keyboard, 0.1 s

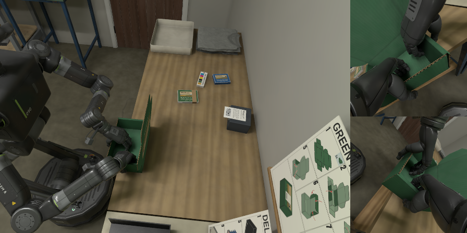R -186 999 484, 18 98 -3, 7 1 100, 24, tips 16 31 123, 21 71 125, 4 70 125, -13 68 121, -27 67 109. L -234 1003 591, -7 100 0, -99 -7 10, 62, tips 15 -7 124, 21 -86 125, 4 -84 125, -12 -80 121, -28 -82 109. Base. Camera 1822, 3 78 62, 100 -4 0

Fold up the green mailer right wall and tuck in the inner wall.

R> r1 s1 k1 x15 thumb 0 1 0 index 0 -1 0 middle 0 -1 -1 L> x1
